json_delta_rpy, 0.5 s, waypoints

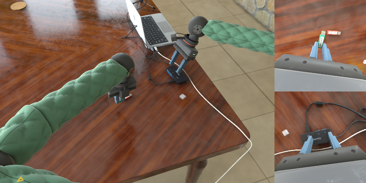R 882 23 806, -6 42 -91, 99 14 0, 52. L 747 329 829, 17 3 -98, 15 -99 -1, 15. Camera 89 469 1600, 64 -21 -74, -31 -95 0

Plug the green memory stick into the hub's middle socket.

{"right": {"position": {"x": 0.2, "y": 0.0, "z": -9.8}}, "left": {"position": {"x": 41.6, "y": -78.6, "z": 0.5}, "rotation": {"roll": -0.2, "pitch": -0.1, "yaw": -45.0}, "grip": 0.00}}
